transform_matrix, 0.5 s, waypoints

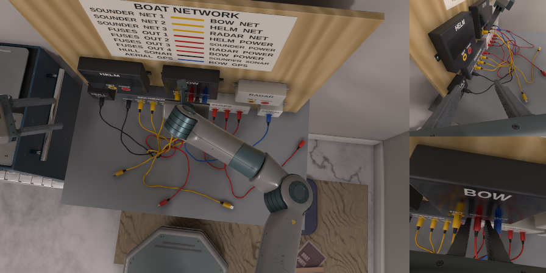R 734 -30 220, 51 0 -86, 1 -100 0, 29. L 630 379 265, 37 -72 -58, -89 -45 0, 74. Base. Camera 394 -110 1271, 21 2 -98, 11 -99 0
right matrix: 0.861 0.007 0.509 0.734 0.006 -1.000 0.003 -0.030 0.509 0.000 -0.861 0.220; gripper: 0.029
left matrix: 0.268 -0.891 0.366 0.630 -0.519 -0.454 -0.724 0.379 0.812 0.004 -0.584 0.265; gripper: 0.074
base: 0.000 0.000 0.000

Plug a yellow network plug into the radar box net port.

right matrix: 0.871 0.221 0.439 0.678 0.200 -0.975 0.096 0.000 0.450 0.005 -0.893 0.254; gripper: 0.033
left matrix: 0.268 -0.891 0.366 0.630 -0.519 -0.454 -0.724 0.380 0.811 0.004 -0.585 0.265
